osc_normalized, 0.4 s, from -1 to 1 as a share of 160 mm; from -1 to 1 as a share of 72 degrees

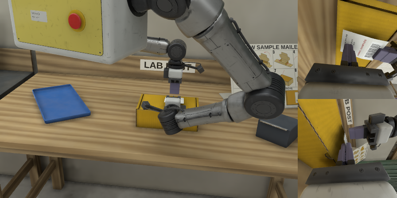R 394 -110 105, 94 34 -7, 6 2 100, 0. L 481 -77 119, 0 0 -100, -94 -35 0, 0. Base. Camera -629 -515 608, 82 41 -41, 46 -89 2

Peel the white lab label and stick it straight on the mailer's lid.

[-0.002, -0.001, -0.038, 0.000, 0.000, 0.000, 1.00, 0.003, -0.013, -0.153, 0.000, 0.000, 0.000, 1.00, 0.000, 0.000, 0.000]
